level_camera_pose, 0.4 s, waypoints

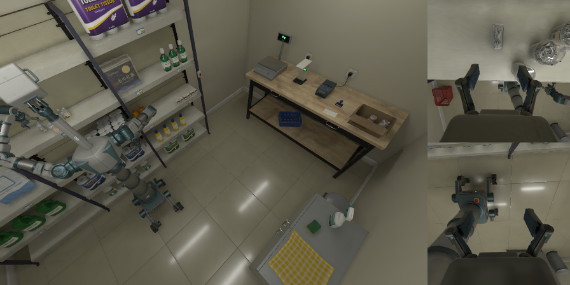R -891 1508 999, -6 100 5, 75 1 67, 96. L -1467 925 882, -24 94 26, 75 0 66, 76. Base. Camera 2365, -7 82 57, 100 8 0
R277877500494600505575501567096 L133731470476594526575500566076 B500500500

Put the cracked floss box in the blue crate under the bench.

L123741481476594526575500566054
